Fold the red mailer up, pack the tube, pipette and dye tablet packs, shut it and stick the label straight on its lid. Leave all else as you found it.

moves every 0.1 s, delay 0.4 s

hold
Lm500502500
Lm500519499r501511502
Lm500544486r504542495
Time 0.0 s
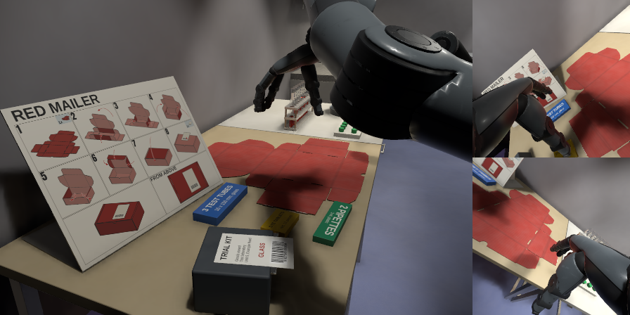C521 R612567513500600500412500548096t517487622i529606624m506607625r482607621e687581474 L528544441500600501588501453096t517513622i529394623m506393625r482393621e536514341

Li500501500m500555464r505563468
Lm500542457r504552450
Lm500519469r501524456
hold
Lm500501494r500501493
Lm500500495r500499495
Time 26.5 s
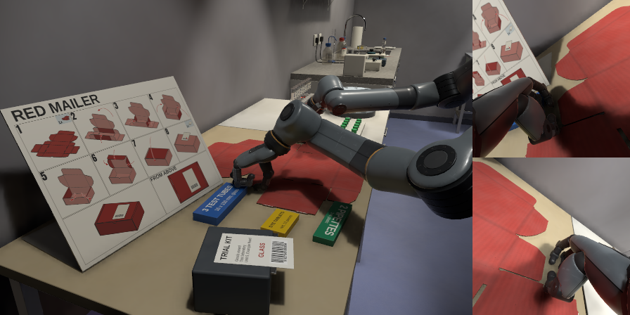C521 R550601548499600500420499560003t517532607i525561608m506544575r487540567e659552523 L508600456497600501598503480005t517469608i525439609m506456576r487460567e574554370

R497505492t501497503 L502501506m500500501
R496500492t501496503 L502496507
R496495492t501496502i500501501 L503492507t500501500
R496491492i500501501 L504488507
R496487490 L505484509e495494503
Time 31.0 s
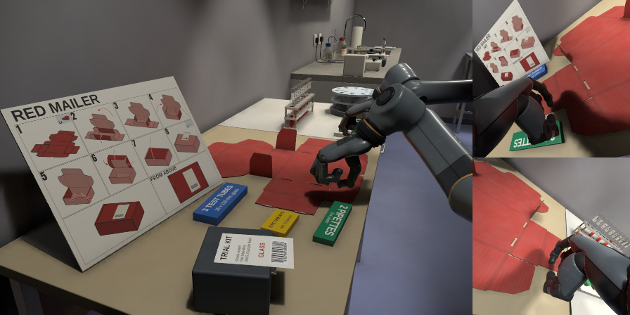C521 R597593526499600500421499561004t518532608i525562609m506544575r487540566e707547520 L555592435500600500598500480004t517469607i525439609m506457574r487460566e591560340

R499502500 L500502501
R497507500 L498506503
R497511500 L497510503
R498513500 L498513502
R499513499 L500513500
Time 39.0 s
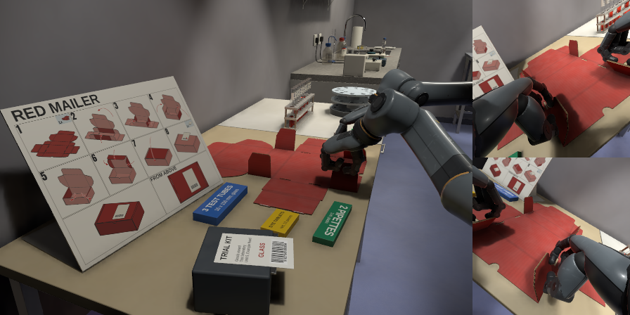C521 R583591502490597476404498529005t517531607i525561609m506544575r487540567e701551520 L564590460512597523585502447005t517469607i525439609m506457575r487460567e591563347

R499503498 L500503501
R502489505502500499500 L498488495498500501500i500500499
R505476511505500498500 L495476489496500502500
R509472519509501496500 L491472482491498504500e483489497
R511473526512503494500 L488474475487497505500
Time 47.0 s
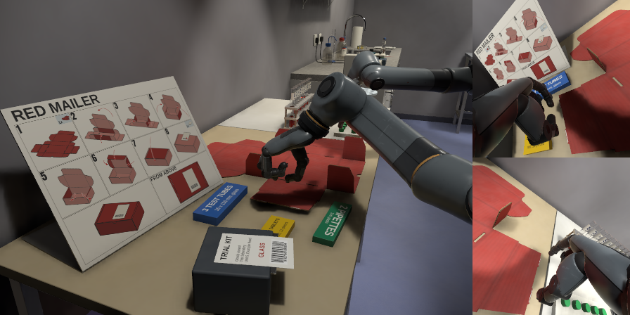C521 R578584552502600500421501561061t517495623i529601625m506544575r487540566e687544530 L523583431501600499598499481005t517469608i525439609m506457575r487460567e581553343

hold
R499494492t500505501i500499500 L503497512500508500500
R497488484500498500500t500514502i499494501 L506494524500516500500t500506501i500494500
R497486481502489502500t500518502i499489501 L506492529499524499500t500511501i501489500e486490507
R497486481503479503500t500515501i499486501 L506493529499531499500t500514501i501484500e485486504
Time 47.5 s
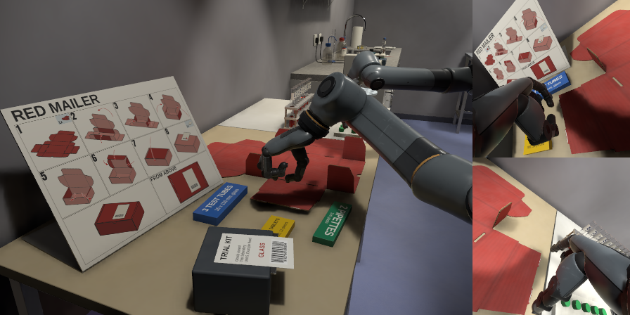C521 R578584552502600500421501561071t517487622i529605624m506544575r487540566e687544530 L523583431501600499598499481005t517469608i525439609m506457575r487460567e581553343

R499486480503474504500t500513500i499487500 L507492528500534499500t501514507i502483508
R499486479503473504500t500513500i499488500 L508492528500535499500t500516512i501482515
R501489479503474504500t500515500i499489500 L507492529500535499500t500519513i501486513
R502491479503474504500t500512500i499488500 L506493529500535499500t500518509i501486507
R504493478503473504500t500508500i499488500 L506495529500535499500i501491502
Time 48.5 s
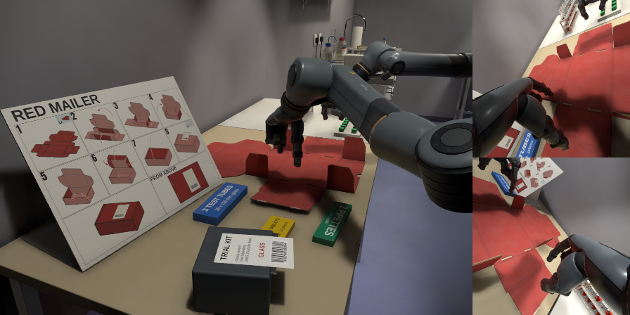C521 R578572531487599507401488490020t517522624i526573625m506544575r487540566e697532534 L531577460500600494525495403060t517506624i528401625m506457575r487460567e566540356

R510501478502474504500t499498501i500502501m500500501r500500501 L510507527500523499500
R510501479502474504500t500493502m500500502 L511509526500512500500
R511501479503473504500r500500502 L511513525
R510501478503475504500 L509516523
R510501478502484502500 L507523516
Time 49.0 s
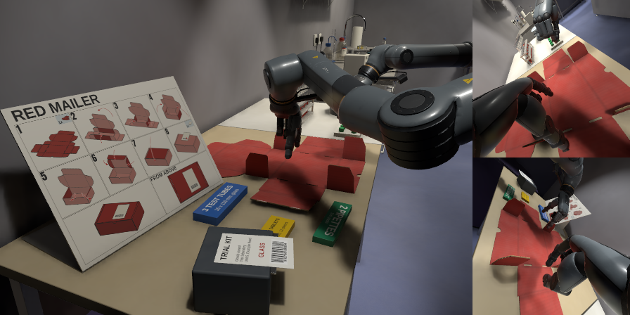C521 R582572519477597504419483443000t518535621i525558622m506544573r487540565e700524535 L536579476499600494468494405061t517507624i528401625m506457575r487460567e561535375

R509501480i500501500 L504525510
R506501487 L502519505
L501510502
hold
L500501500
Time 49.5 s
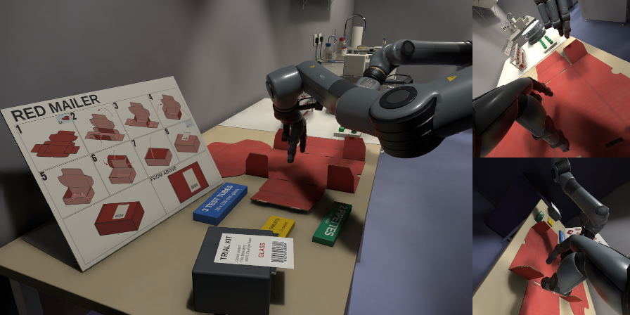C521 R587573507471596499444482419016t517524624i525569625m506544575r487540567e701525535 L540589486499600493464493407061t517507624i528401625m506457575r487460567e564537386

hold
hold
hold
hold
R500508499t500501500i500499500 L503504501
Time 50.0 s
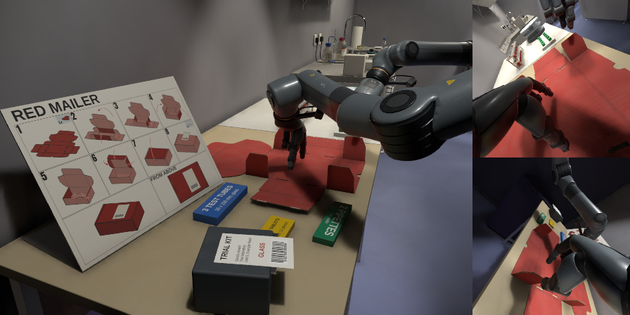C521 R588573506471596499444482419017t517523624i526569625m506544575r487540567e701525535 L541592487499600494465494407061t517507624i528401625m506457575r487460567e565538386

R499517499i500498500e498503500 L506508501
R499520500i500499500e498506499 L505511501
R500520501i500499500 L501511501
R500520500t500501500 L500510500
R500518500 L500509499
R499511500 L500510499
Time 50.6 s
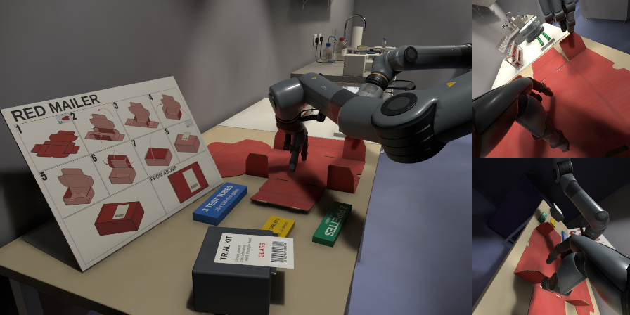C521 R588579506471596499444482419015t517524624i525568625m506544575r487540567e700527534 L542595487499600494465494407061t517507624i528401625m506457575r487460567e566540386

R499505501
L500509499
Rt500503500i500496500 Li500501500
Rt499505500i499494500
Ri499494500
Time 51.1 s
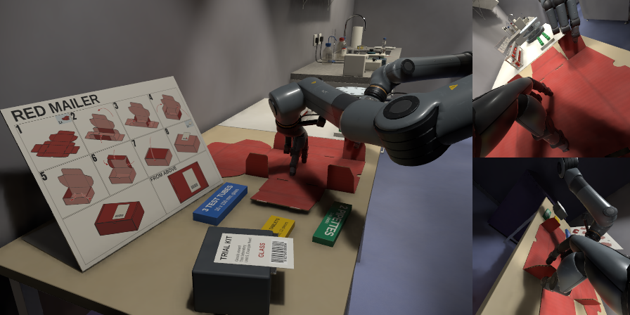C521 R588586505471596499444482419014t517525624i525567625m506544575r487540567e700530533 L542596487499600496464496407062t517507624i528401625m506457575r487460567e566540387

Rt500505500i500494500
Rt500504500i499494500
Rt500505500i499494500 Li500502501
Rt500505500i499493500
Rt500505500i499493500
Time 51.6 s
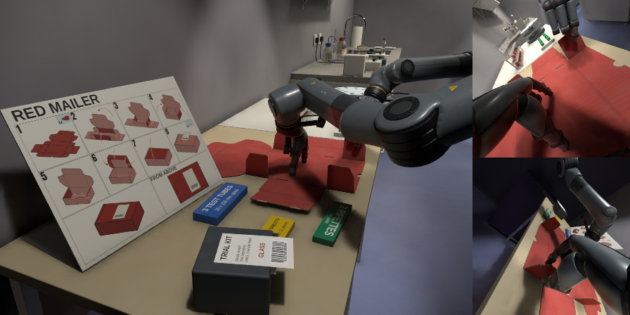C521 R588586506471596499444482419006t517530624i525561625m506544575r487540567e700530533 L542596487500600497464497407062t517507624i528400625m506457575r487460567e566541386

Rt500505500 Li500502500
Rt500505500
Rt501507498i499492497m500500499
Rt502520492i498480491m500500497r500500497
Rt504530485i497470483
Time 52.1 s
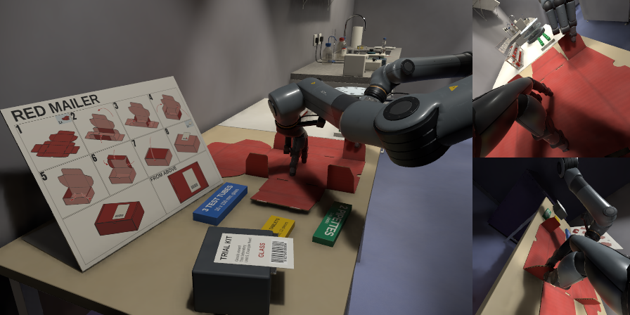C521 R588586506471596499444482419000t517536624i524552625m506544575r487540567e700530533 L542596487500600497464497407061t517507624i528401625m506457575r487460567e566541386

Rt505533483i497469481m500500497r500500497
R498500501t506534483i497468480m500500497r500500497
R496498503500500499500m500500497r500500497 Li500503501
R494496504500500498500m500500497r500500497
R491495505500500497500m500500497r500500497
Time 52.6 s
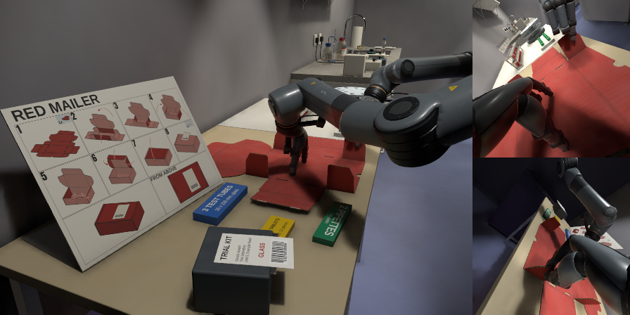C521 R588586505471596499444482419000t516538623i524550625m506544572r487540564e700530533 L542596487500600497464497407062t517507624i528400625m506457575r487460567e566541386

R488494505500500496500
R486494506500500496500m500500497r500501497 Li499506502
R484493506501500496500 L500508497i499507502
R483495506501499495500 Li499509502
R482496507500500495500m500501498r500501499 Lt500499500i499507502
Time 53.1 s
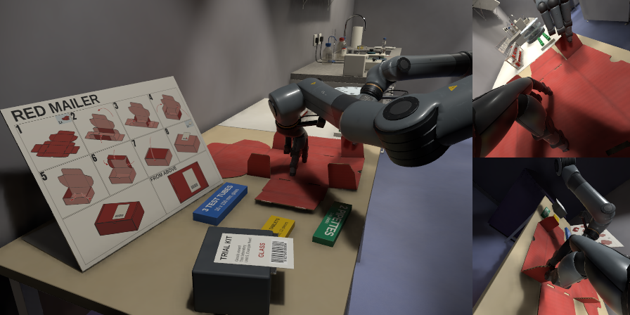C521 R585584507476597499442485420000t515539623i524549625m506544567r487540559e696531535 L542597488500600497465497406063t517507624i529398624m506457575r487460567e566541387

R480498508500500496500 Lt500495501i499509502m500500499r500500499
R479499508501500496500 Lt499500500i500504501m500499500r500501500
R479501507501501495500 Lt500501500i500505501r500500501
R479504506500503495500 Li500505501r500500501
R479508506500503496500t510533483r500501500 Li499506501
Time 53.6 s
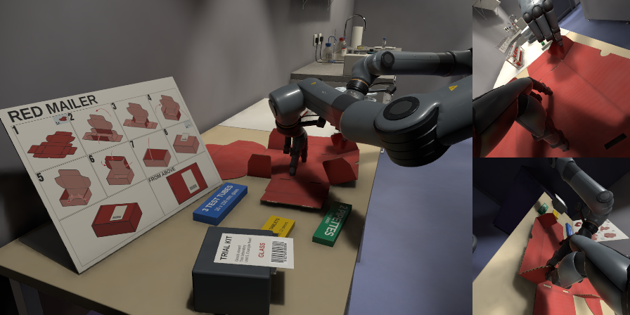C521 R577583511485599500441491420000t514539623i524548624m506545564r487542557e684533536 L542597488499600497465497406062t517505624i529397624m506457575r487460567e566541386

R481513506501503497500 Li499507501
R483517507502503498500 Li499508502
R487520507502503498500 L500507499i499509502
R493520506 Li499510502
R498519504t514529486 Li499511502
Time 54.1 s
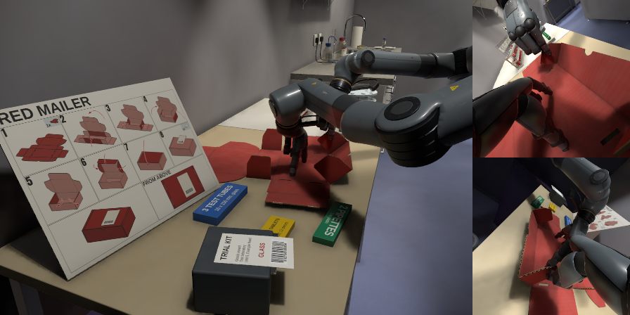C521 R567584513493600501437497423000t512540622i523547624m506545564r486543557e672535536 L542597487499600497466496406063t517506624i529397624m506456575r487460567e566541386

L500507499i499512503
R504512503t511521491i498477487 Li499513503
R510503502499498499500t504507498i499492497 Li499513503
R517494501499497500500t500499500i500499500 Li499514503
R521490499499496502500t500498500i500501500 Li499514502
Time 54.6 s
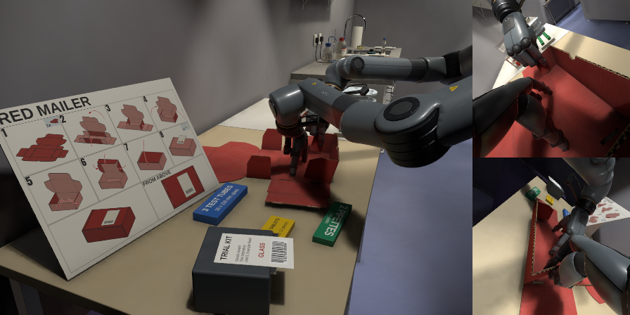C521 R562588514494600503434498425000t510544621i523547624m506545564r486543557e667537535 L542597487499600497465497406063t517506624i529397624m506456575r487460567e566541386

R520489496498496503500t501500500i500498499
R515487495499496504500t501501499i500498499
R509483496499497504500t501499499i500501499 L499508495
R498474501499498504500t504491500i501511499m500499504r500499503 L500502494
R484468509500499504500t505482501i502520499m500500506r500498506 L502496494i499510502
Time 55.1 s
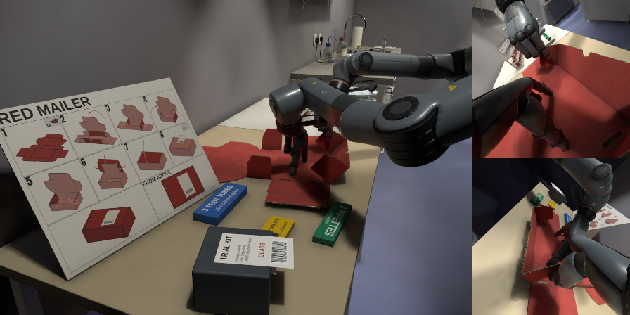C521 R570583514491600501438495422000t509541622i524550625m506545564r486543557e675535536 L543596488500600497465497406061t517506624i528402625m506456575r487460567e566541387

R468477517500499505500t507480502i502520500m500500506r500497507 L506492494
R456492522500499506500t504490502i501510501m500500506r500499506 L511491494i500498500
R450501524500500506500t502498501i500502501m500499505e457505494 L516494492i501492499
R450503524500500506500t501502501r500500502e455502492 L519497492i501491499
R451507523500500506500m500500502 L514499495i501493499
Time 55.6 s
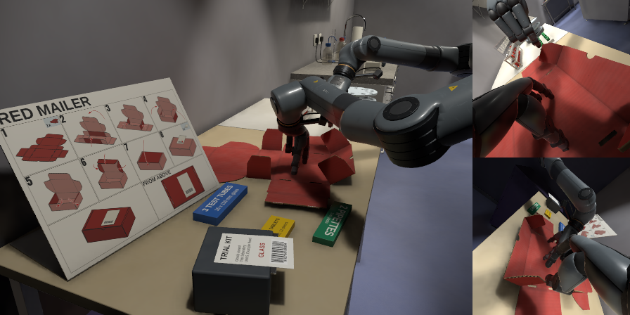C521 R565571516482598500441489420014t514525622i525567624m506544569r487541562e674532538 L544594486499600495465495407056t517506624i527411627m506456575r487460567e566541384

R453510521501500506500r500500501
R467510515501500505500r500500501
R482506508
R494503503
hold
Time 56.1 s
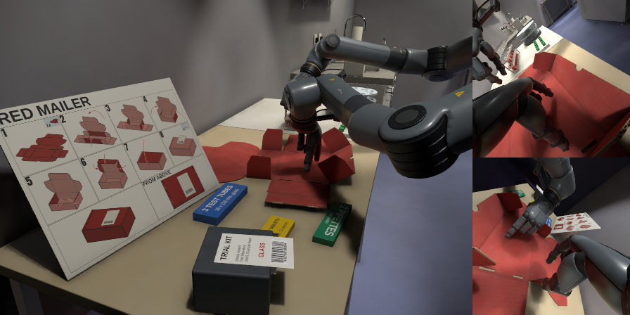C521 R539573528472596499444483419017t517523624i526569625m506544574r487540566e649534532 L551592483498600494465494407061t517506624i528402626m506456575r487460567e566542379

hold
hold
hold
hold
R492509500500495500500t500501499i500499500 L500507506500490500500
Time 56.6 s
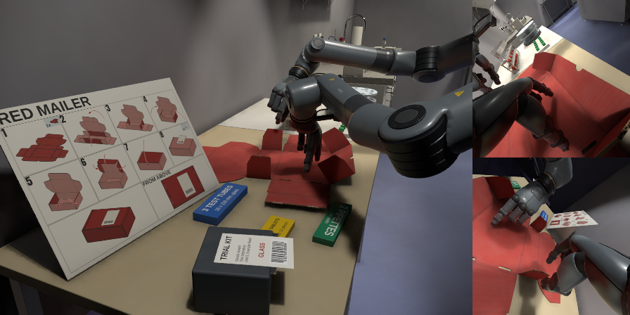C521 R534575530470595499444482419017t517523624i526569625m506544575r487540567e644534530 L551592483498600494465494407061t517506624i528401625m506456575r487460567e566542379

R484518500500491500500i500498500 L500513511500481500500
R481521498500490500500t501505499i500497499 L499515508500485500500
R484517498500492500500t500501500i500499500 L498512502
R486515499500493500500t500502500i500497500 L499510498499499500500
R488514501500494500500t500508498i499491498m500500498r500500498 L500510499
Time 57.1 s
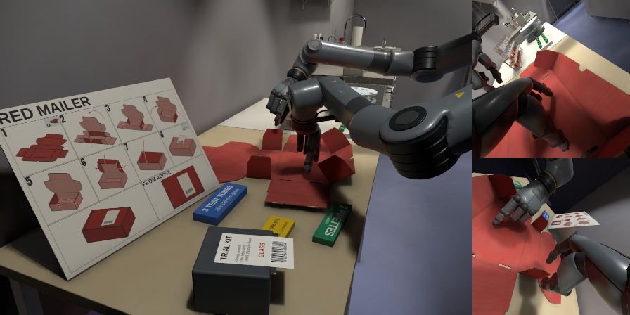C521 R531578531470595497449482416015t517524623i525569625m506544575r487540567e638533527 L551595486499600494478494403061t517506624i528401625m506456575r487460567e567544380

R492510501t500503500i500498500m500500501r500500501
R497504502501499500500t500502501i500498501m500500501r500500501 Li500502500
Rt500500502i500500502r500500501 Li500502500
Rt500502501i500497501 Li500503500
Rt500505500i500494500
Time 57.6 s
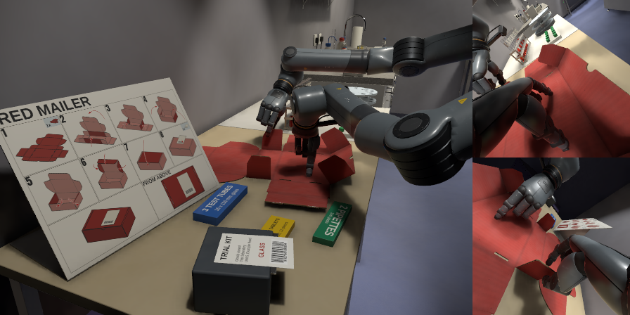C521 R524586529470595493460481410005t517531622i525561623m506544574r487540566e621526516 L550596486500600496483496402062t517506624i528400625m506456575r487460567e568545380

Rt500506500i499493500
Rt500506500i500493500 Li500503501
Rt500505500i499493500
Rt500505499
Rt500505499i500496499
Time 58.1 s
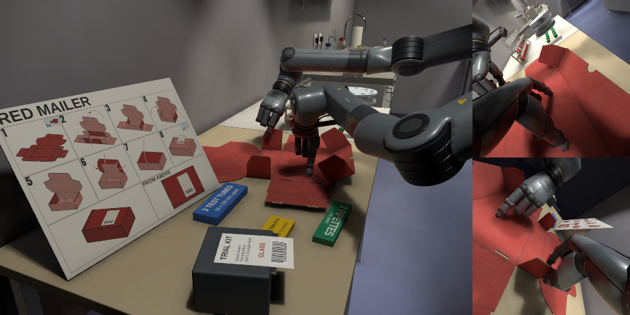C521 R524586530470595494460482410000t517534624i524558625m506544575r487540567e621526517 L551596487500600497483497402062t517506624i528400624m506456575r487460567e568546380

R501500500500500501500t502514495i499485493m500500498r500500498
R505497499501500502500t503525489i498474486m500500497r500500497 Li500503501
R509496499502501502500t505532484i498468480r500500497
R511495499502501503500m500500497r500500497
R513495498502500503500i497468480m500500497r500500497 Li500504501
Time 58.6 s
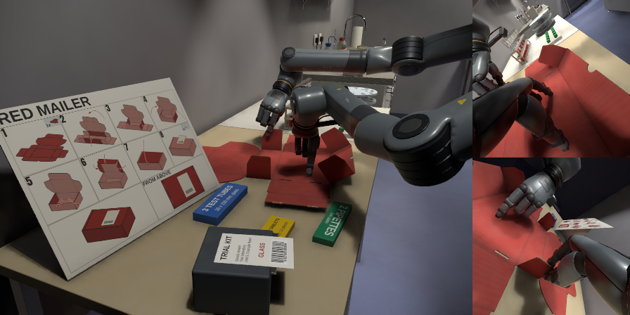C521 R525586529470595494460482410000t517538624i524552625m506544575r487540567e622527518 L551596487501600497483497402061t517506624i528401625m506456575r487460567e568546380

R515495497503500504500m500500497r500500497
R516497496503500504500m500500497r500500497e530508515
R517498495503500503500 L498508498e497497502
R518500495502500503500m500500497r500501497 Li500506501
R517502495502500503500
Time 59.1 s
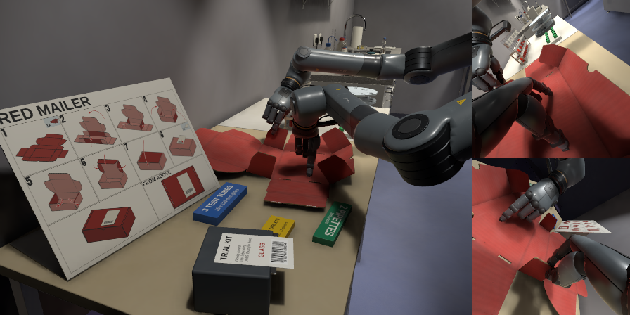C521 R530583528464593500460484410000t515541623i524552625m506544570r487540562e638535526 L551596487501600497482497402062t517506624i528400625m506456575r487460567e568546380

R518505495502501503500t508529485i497467480m500500497r500501498
R518508494502501503500
R517511493502502502500t510529485m500501498r500501499 L497508497
R516513493502502501500 Li499507502
R515516494501502500500t510527486i497465478m500501499r500501499
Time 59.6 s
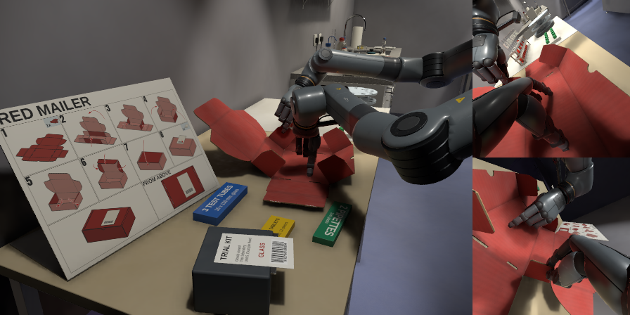C521 R538581526456589506459485410000t513541622i524552625m506544566r487541558e653539531 L551596487501600497482497402062t517506624i528400625m506456575r487460567e568545380

R514518495501503498500
R511520495
R508520496500501497500 Li499508501
R504519499500501497500
R500519500 Li499509501
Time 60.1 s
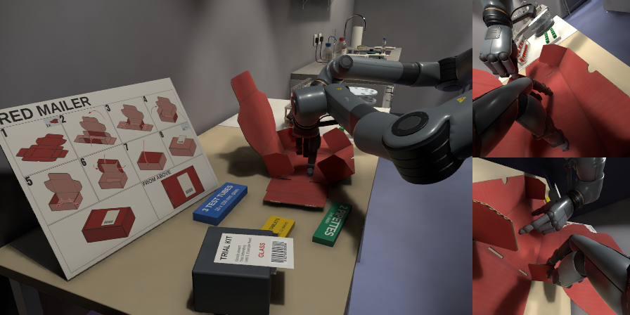C521 R546584523452587511455486412000t514542622i524553625m506545564r486543556e665542532 L551596487500600496482496402062t517506624i528400625m506456575r487460567e568545380

R498518501
R497517502t506529486i497466480 L496505498
R496515503 L497485498i499509502
L497462497i499509502
R497514502 L498447496i500499500
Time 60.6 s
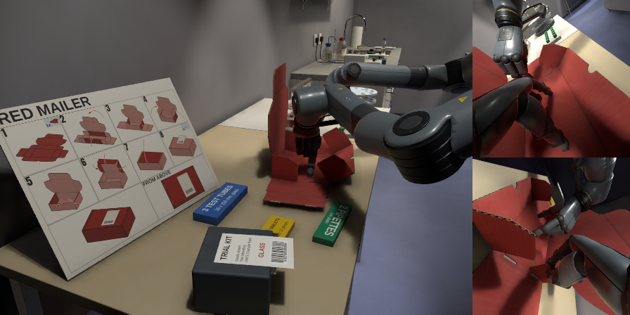C521 R550588521453587512453487413000t515542622i524553625m506545564r486543556e668543532 L551596487500600496483496402062t517506624i528400624m506456575r487460567e568545380

L501448491i501494499
R499514502 L506460477497501500500i501493499
R499514502 L511475462494502500500
L518488453492503501500
R499514502 L523495452491503501500
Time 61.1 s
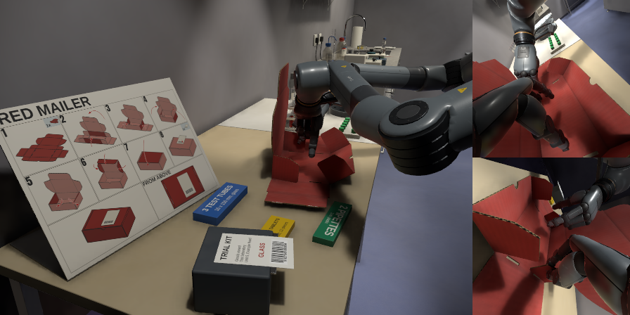C521 R549588521453587512453486413000t513542622i524552625m506545564r486543556e668543532 L551577484499600494483494402059t517506624i528406626m506456575r487460567e563539377

L528500454490503501500
L530502456490503501500
L529503460491503500500
L525503467492503500500
L514502481
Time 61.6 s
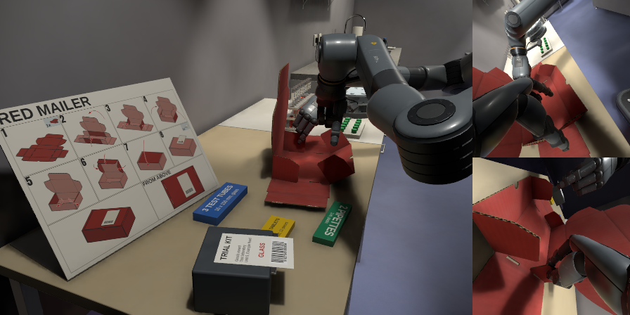C521 R549588521453587512453486413000t513542622i524552625m506545564r486543556e668543532 L562568459495598482480481404061t517506624i528401625m506456575r487460567e563536359

L504502494
hold
L498502502499500499500
hold
Lt517490502i501493497m500500505r500500501
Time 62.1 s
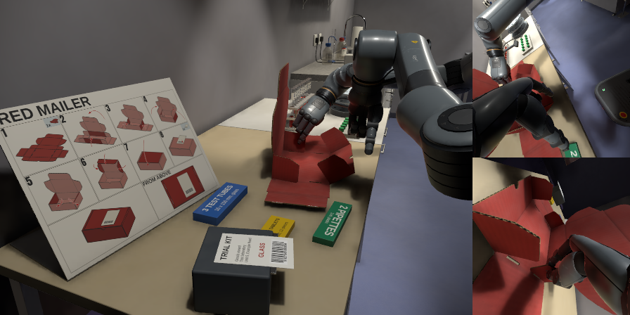C521 R549588521453587512453486413000t513542622i524553625m506545564r486543556e668543532 L573568445493596473477472407061t517506624i528401625m506456575r487460567e565535349

Lt547464495i502482493m500491529r500499517
Lt558436478i504466481m500449549r499476545
Lt538418459i504467478m500405530r494427546
Lt498423454m500406499r491401513
Lt480450469r493421485
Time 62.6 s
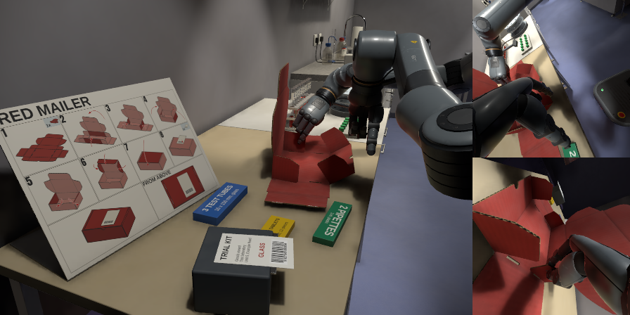C521 R549588521453587512453486413000t513542622i524553625m506545564r486543556e668543532 L573569445494596472477472407054t537496626i529394623m506456585r487461571e565535349

Lt485482490i501495494m500481486r497472486
Lt493496499i499505503m500496495r500495496
Lt500501502i497527512m500516509r501509506
Lt502503502i495546510m500543512r503530510
Lt504504503i496546501m500554504r505549505
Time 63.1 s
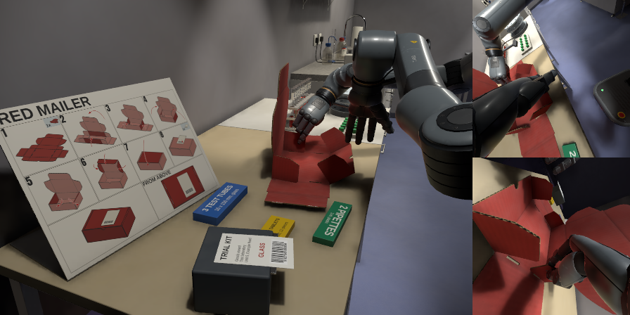C521 R549588521453587512453486413000t513542622i524553625m506545564r486543556e668543532 L573569445494596472477472407027t564400575i533361600m506352607r479361603e565535349

Lt503504502i497531493m500543495r504546496
Lm500522493r502526493
hold
Lm500503499r500503498
L497505502
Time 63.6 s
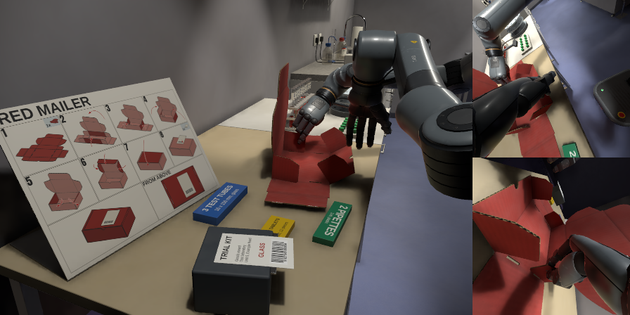C521 R549588521453587512453486413000t513542622i524553625m506545564r486543556e668543532 L573569445494596472477472407000t566404579i528414607m506407614r483410611e565535349

L492524503
L488540504
L490532503
L493514502
L487503504
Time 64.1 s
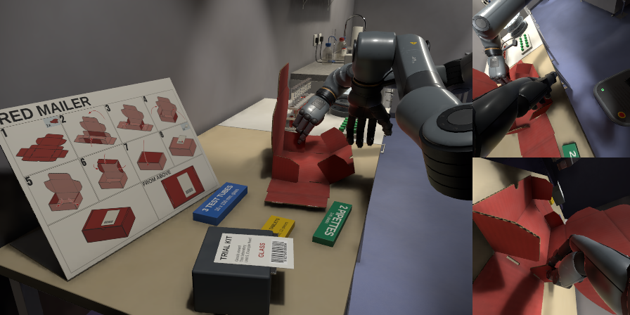C521 R549588521453587512453486413000t513542622i524553625m506545564r486543556e668543532 L572573445494596472477472407000t567405579i527419605m506415611r484421606e565537349

L477503506
L473504507
L475505506
L477506505r500497502
L477506505
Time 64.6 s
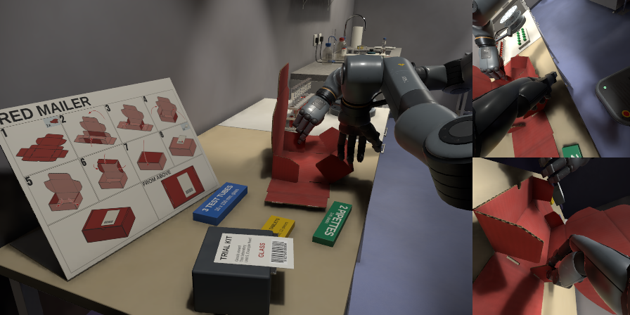C521 R549588521453587512453486413000t513542622i524553625m506545564r486543556e668543531 L566580447493596474476473407000t567405579i527419605m506415611r484423604e566538350

L476508505498498501500
L476510505499497504500
L478511504500496506500m500498502r500501500
L480511504501496508500m500497502
L481512503500495508500r500501499
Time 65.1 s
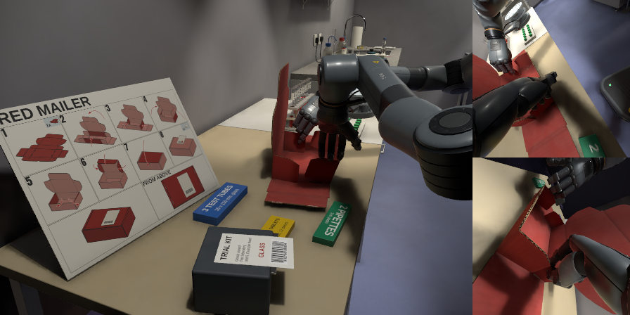C521 R549588521453587512453486413000t513542622i524553625m506545564r486543556e668543532 L555581450493596474477473407000t567405579i527419605m506417610r484420606e564537353

L481512503500495508500
L480512502500496506500m500496503
L481511502499497503500
L481510502m500501500
L483510503497499501500i500498503m500501499
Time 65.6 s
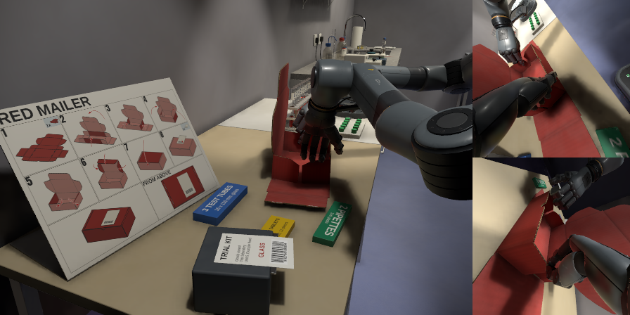C521 R549588521453587512453486413000t513542622i524553625m506545564r486543556e668543531 L546583452481596477487475404000t567405579i527420604m506415611r484421605e565538353

L489510503
L494509502i500498502
hold
L496509500
Li500498501
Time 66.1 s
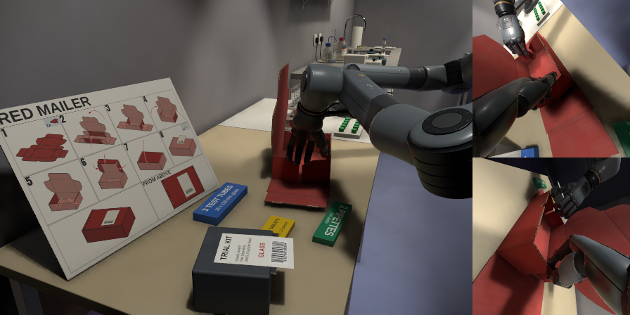C521 R549588522453587512453486413000t513542622i524553625m506545564r486543556e668543532 L539585454479595478490475404000t567405579i527420605m506417610r484421605e564538355

Lm500496502
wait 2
R500510501500500498500 L496508499497500500500m500495502
R502507500500501498500 L495508498497501500500i500497501
R504506498500503498500 L495507497497502499500m500494502
R507507496500504498500 L495507495497503499500m500494503
R510507494501504498500 L495507495497504500500m500494503
R512507493501505498500 L496508495497504500500
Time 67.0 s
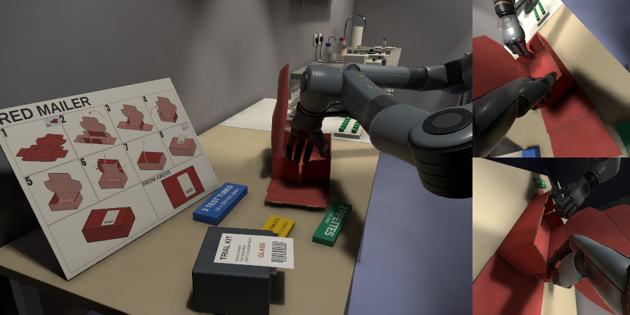C521 R549588521453587512452486413000t513542622i524552625m506545564r486543556e668543532 L539585454478595479489476404000t567405579i527419605m506417610r484421605e564538355

R512507492500505498500 L496508495498505500500i500499500
R512507492500505498500 L496508494498505500500m500495502
R511507493500505498500 L497508495497505500500
R509507493500504498500 L498508495496504499500i500500501
R506506495500503498500 L498508496497503499500
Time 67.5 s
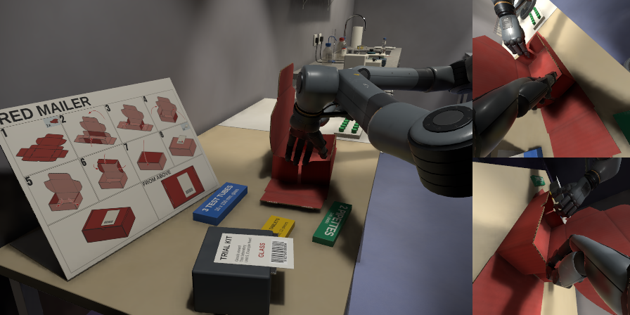C521 R554588519454587517445487418000t513542622i524552625m506545564r486543556e676543532 L537585452476595481481476405000t567405579i527418605m506416611r484421605e564537353

R504506497 L499509497
R502506498 L499509497
hold
hold
R500506499 L499509499m500497502
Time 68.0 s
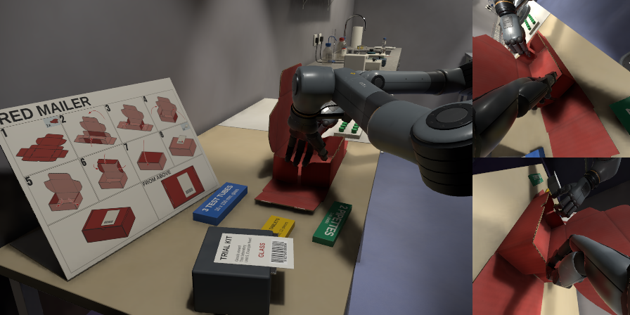C521 R558588516456587521438487422000t513541622i524552625m506545564r486543556e681544531 L536585451475595483474476406000t567405579i527419605m506414611r484421605e564536352

Rt506523490i498474487 L498509499
R499505501t502508497i499491496 Lm500497503
R499504503499500499500t500499500i500501500 L498509499496500500500m500497503
R498503505t500499500i500501500
R498500507500501499500i500499500
